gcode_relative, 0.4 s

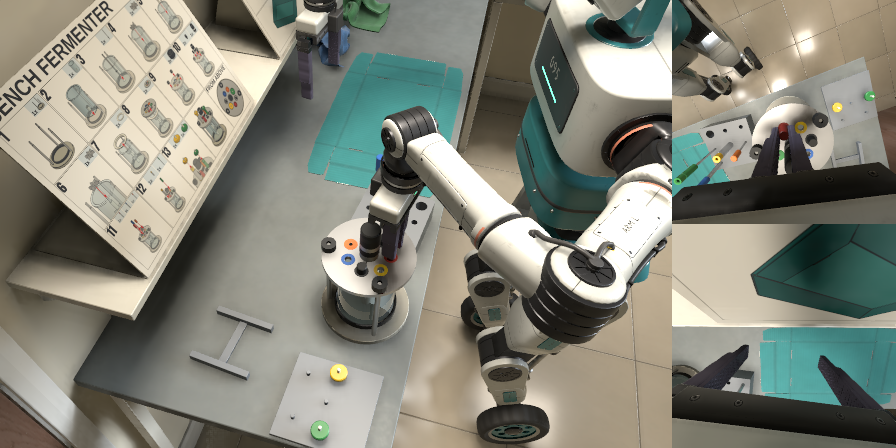R 550 -240 232, 0 0 -100, -39 -92 0, 128. L 411 213 208, 1 0 -100, 47 89 0, 16. Base. Camera 500 791 973, 1 -63 -77, -100 -2 0

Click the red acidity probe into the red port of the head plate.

T2 G91 G1 X0.0 Y0.0 Z0.0 A0.0 B0.0 C0.0 S26.2
